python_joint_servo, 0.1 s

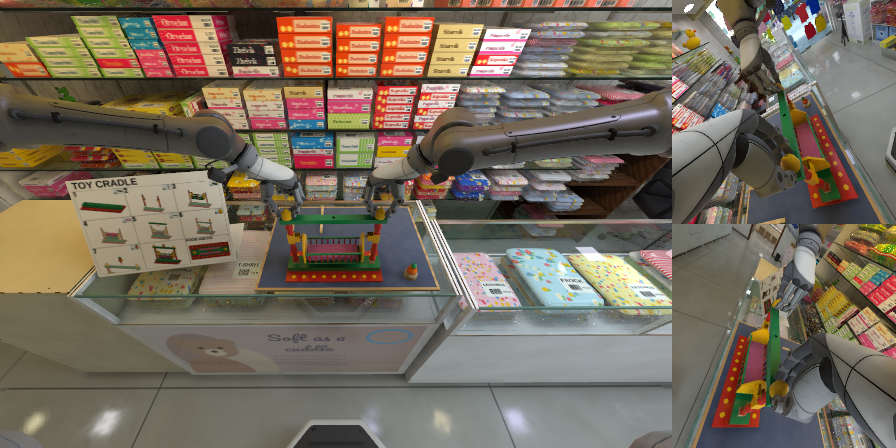R joints 100 68 -96 123 98 -36 6, 579 -115 1116, -1 -2 -100, 39 92 -2, 19, tips 16 32 134, 26 67 135, 6 66 135, -11 47 60. L joints 100 69 -95 119 114 -38 -18, 580 128 1115, 0 0 -100, -22 98 0, 17, tips 16 -33 134, 26 -68 135, 7 -64 134, -11 -46 60. Torso joints 781. Base. Head 0 43. Camera 139 0 1485, 73 0 -68, 0 -100 0
right.servo_j([1.745, 1.190, -1.671, 2.148, 1.715, -0.632, 0.101])
right.gripper.move(0.019)
right.move_thumb(0.016, 0.032, 0.134)
right.move_index(0.026, 0.067, 0.135)
right.move_middle(0.006, 0.066, 0.135)
right.move_ring(-0.011, 0.047, 0.060)
left.servo_j([1.747, 1.199, -1.658, 2.074, 1.993, -0.660, -0.308])
left.gripper.move(0.017)
left.move_thumb(0.016, -0.033, 0.134)
left.move_index(0.026, -0.068, 0.135)
left.move_middle(0.007, -0.064, 0.134)
left.move_ring(-0.011, -0.046, 0.060)
torso.move(0.781)
base.move(0.000, 0.000, 0.000)
head.move(0.000, 0.749)

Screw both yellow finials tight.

right.servo_j([1.749, 1.211, -1.739, 2.254, 1.261, -0.653, 0.730])
right.gripper.move(0.004)
right.move_thumb(0.016, 0.045, 0.130)
right.move_index(0.025, 0.060, 0.133)
right.move_middle(0.006, 0.060, 0.132)
right.move_ring(-0.011, 0.046, 0.060)
left.servo_j([1.650, 1.140, -1.493, 1.928, 2.229, -0.896, -0.743])
left.gripper.move(0.002)
left.move_thumb(0.016, -0.045, 0.131)
left.move_index(0.025, -0.060, 0.133)
left.move_middle(0.007, -0.060, 0.133)
head.move(0.003, 0.749)
